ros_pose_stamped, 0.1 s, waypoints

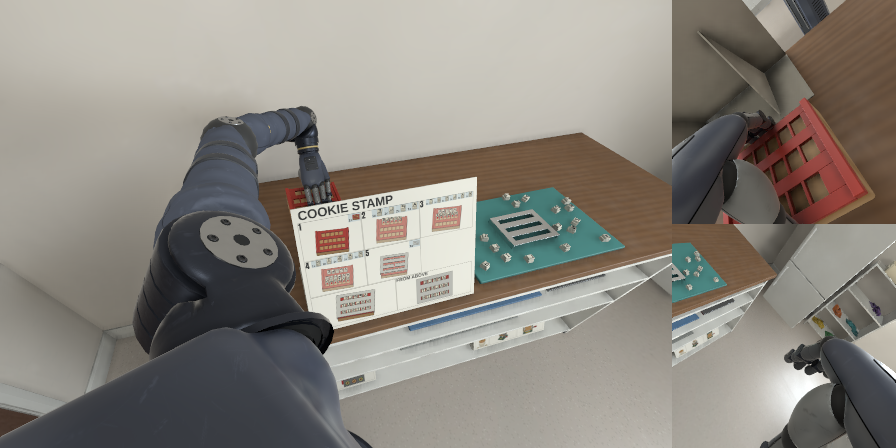R 486 -198 471, 0 0 -100, 100 0 0, 96, tips 15 -12 123, 21 106 124, 4 106 125, -13 107 122, -28 104 102. L 344 630 95, 0 0 -100, 28 96 0, 96, tips 15 10 122, 21 -115 118, 4 -113 121, -12 -113 118, -28 -108 99. Base. Head 59 47. Camera 92 68 653, 35 58 -73, 85 -52 0
right_pose: {position: {x: 0.4856, y: -0.1984, z: 0.4713}, orientation: {x: -0.708, y: -0.707, z: 0.001, w: 0.000}}
right_gripper: {position: 0.0960}
right_thumb: {thumb_x: 0.0149, thumb_y: -0.0121, thumb_z: 0.1231}
right_index: {index_x: 0.0211, index_y: 0.1057, index_z: 0.1242}
right_middle: {middle_x: 0.0039, middle_y: 0.1063, middle_z: 0.1253}
right_ring: {ring_x: -0.0126, ring_y: 0.1067, ring_z: 0.1216}
right_little: {little_x: -0.0282, little_y: 0.1044, little_z: 0.1022}
left_pose: {position: {x: 0.3443, y: 0.6299, z: 0.0948}, orientation: {x: 0.139, y: 0.990, z: 0.000, w: 0.000}}
left_gripper: {position: 0.0960}
left_thumb: {thumb_x: 0.0146, thumb_y: 0.0105, thumb_z: 0.1224}
left_index: {index_x: 0.0207, index_y: -0.1146, index_z: 0.1183}
left_middle: {middle_x: 0.0040, middle_y: -0.1128, middle_z: 0.1211}
left_ring: {ring_x: -0.0118, ring_y: -0.1133, ring_z: 0.1175}
left_little: {little_x: -0.0279, little_y: -0.1080, little_z: 0.0994}
base: {forward: 0.0000, left: 0.0000, turn_left: 0.000}
head: {pan: 1.025, tilt: 0.823}

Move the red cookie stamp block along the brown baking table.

right_pose: {position: {x: 0.4861, y: -0.1985, z: 0.4715}, orientation: {x: -0.708, y: -0.707, z: 0.000, w: 0.000}}
left_pose: {position: {x: 0.3320, y: 0.6494, z: 0.1003}, orientation: {x: 0.149, y: 0.989, z: -0.001, w: 0.000}}
left_gripper: {position: 0.0948}
left_thumb: {thumb_x: 0.0135, thumb_y: 0.0007, thumb_z: 0.1244}
left_index: {index_x: 0.0210, index_y: -0.1110, index_z: 0.1201}
left_middle: {middle_x: 0.0039, middle_y: -0.1077, middle_z: 0.1221}
left_ring: {ring_x: -0.0114, ring_y: -0.1118, ring_z: 0.1180}
left_little: {little_x: -0.0279, little_y: -0.1076, little_z: 0.0998}
head: {pan: 1.009, tilt: 0.820}
